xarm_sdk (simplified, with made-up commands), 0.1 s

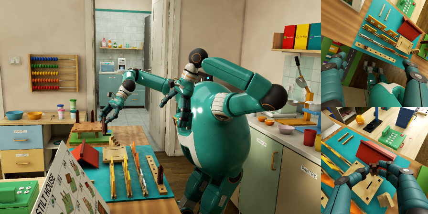R 535 -114 188, 63 32 -70, 45 -89 -1, 14, tips 0 -16 144, 12 15 146, -12 15 146. L 366 318 316, 30 -23 -92, 16 -94 29, 126, tips 0 75 145, 12 -73 147, -12 -73 147. Base. Camera 841 1304 578, -39 -90 -21, -92 39 3
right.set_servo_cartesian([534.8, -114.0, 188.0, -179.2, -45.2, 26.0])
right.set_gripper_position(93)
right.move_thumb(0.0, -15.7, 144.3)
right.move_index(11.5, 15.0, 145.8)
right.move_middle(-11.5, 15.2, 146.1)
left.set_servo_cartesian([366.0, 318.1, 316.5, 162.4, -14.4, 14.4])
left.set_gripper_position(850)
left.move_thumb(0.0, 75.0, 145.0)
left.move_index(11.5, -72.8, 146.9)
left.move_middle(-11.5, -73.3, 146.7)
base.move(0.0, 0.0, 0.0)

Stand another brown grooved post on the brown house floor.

right.set_servo_cartesian([558.2, -163.1, 189.9, -179.5, -45.0, 17.7])
right.set_gripper_position(3)
right.move_thumb(0.0, 4.7, 134.5)
right.move_index(11.5, -1.0, 139.6)
right.move_middle(-11.5, -1.7, 139.1)
left.set_servo_cartesian([366.0, 318.3, 316.4, 162.5, -14.4, 14.4])
left.move_thumb(0.0, 74.9, 145.1)
left.move_index(11.5, -73.8, 146.9)
left.move_middle(-11.5, -74.2, 146.8)
